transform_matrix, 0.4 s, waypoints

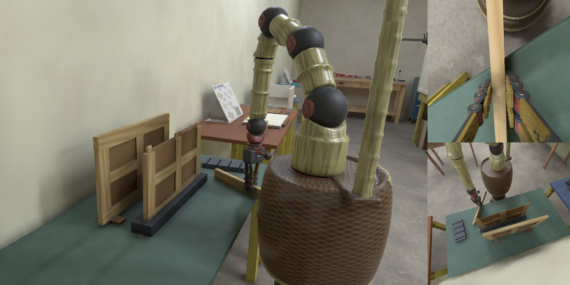R 181 -393 43, 0 0 -100, 75 66 0, 19. Base. Camera 350 959 627, 1 -96 -28, -100 -2 4
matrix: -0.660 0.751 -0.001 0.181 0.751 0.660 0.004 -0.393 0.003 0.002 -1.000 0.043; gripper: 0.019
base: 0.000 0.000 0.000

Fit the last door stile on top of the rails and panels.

matrix: -0.475 0.869 -0.138 0.272 0.880 0.471 -0.066 -0.387 0.008 -0.152 -0.988 0.169; gripper: 0.000
